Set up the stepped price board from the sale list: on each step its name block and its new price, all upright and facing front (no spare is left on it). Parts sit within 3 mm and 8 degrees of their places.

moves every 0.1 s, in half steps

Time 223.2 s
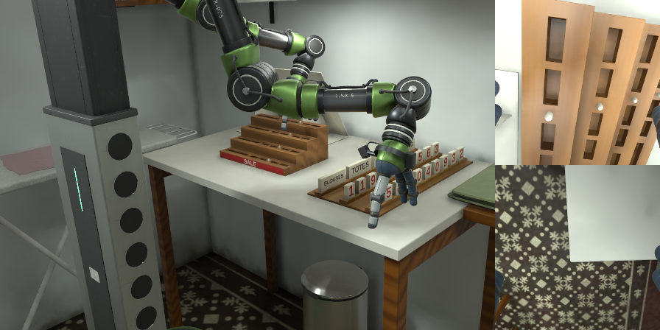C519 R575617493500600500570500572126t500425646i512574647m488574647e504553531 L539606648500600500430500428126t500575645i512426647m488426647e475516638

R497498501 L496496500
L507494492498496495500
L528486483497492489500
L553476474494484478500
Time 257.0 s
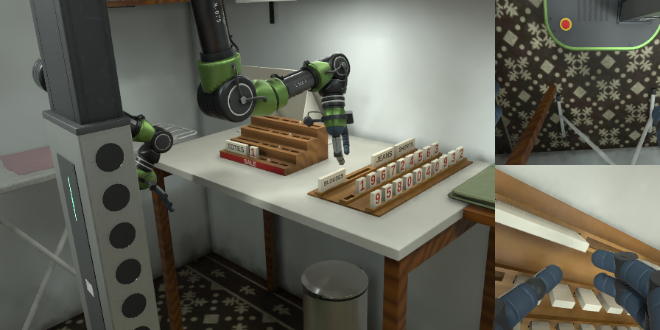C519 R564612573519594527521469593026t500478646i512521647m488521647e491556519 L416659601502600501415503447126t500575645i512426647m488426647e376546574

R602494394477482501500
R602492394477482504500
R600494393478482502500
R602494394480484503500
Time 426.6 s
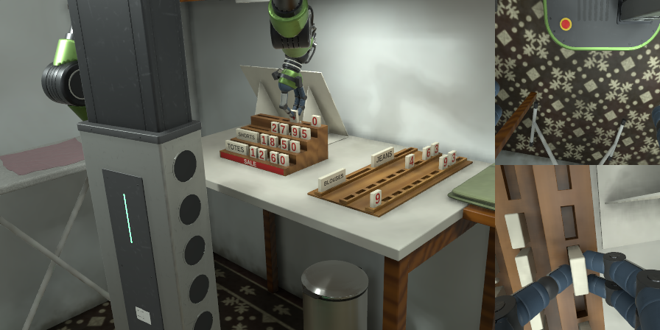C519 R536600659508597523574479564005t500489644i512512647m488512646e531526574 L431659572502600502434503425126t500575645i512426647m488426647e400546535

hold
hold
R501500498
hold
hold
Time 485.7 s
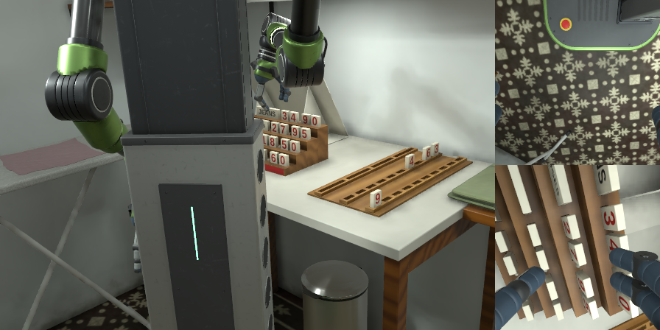C519 R519588645518594530579468553057t500462645i512536647m488537647e534549554 L431659539501600502473503404126t500575645i512426647m488426647e419546493

R447486364525506505500
R461480396517504502500
R477470435
R489472471
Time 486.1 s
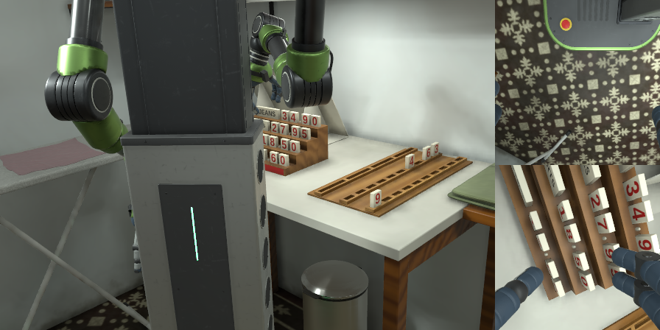C519 R513584628517590540580463547059t500461645i512538647m488538646e535556534 L431659539501600502473503404126t500575645i512426647m488426647e420546493

R497482489
hold
hold
hold
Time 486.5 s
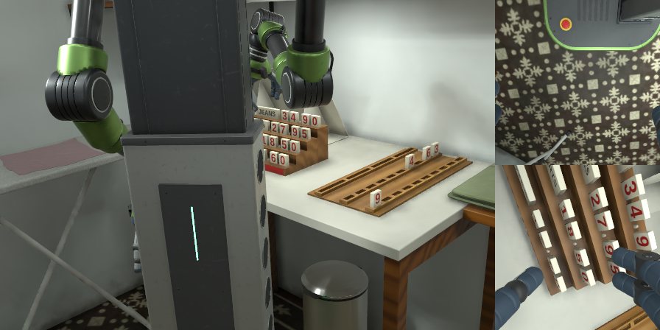C519 R512582626517590540580464547059t500461645i512538647m488538646e535556534 L431659540501600502473502404126t500575645i512426647m488426647e420546493

hold
R499500497
hold
hold
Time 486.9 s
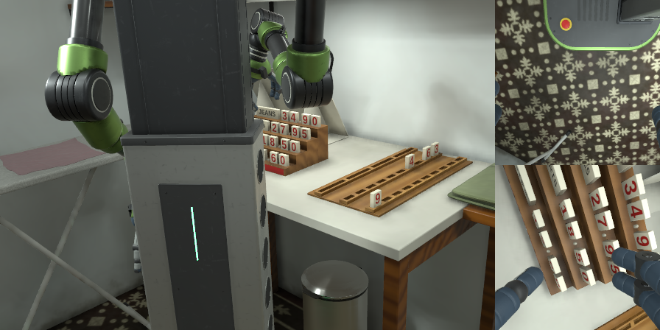C519 R512582626517590540580464547059t500461645i512538647m488538646e535556534 L431659539501600502473503404126t500575645i512426647m488426647e420546493

hold
hold
hold
hold
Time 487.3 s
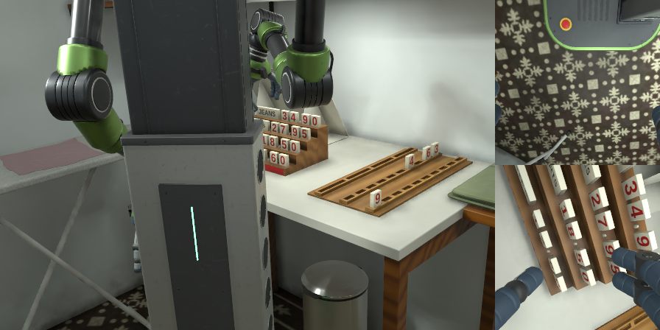C519 R512582626517590540580464547059t500461645i512538647m488538646e535556534 L431659540501600502473503404126t500575645i512426647m488426647e419546493

done
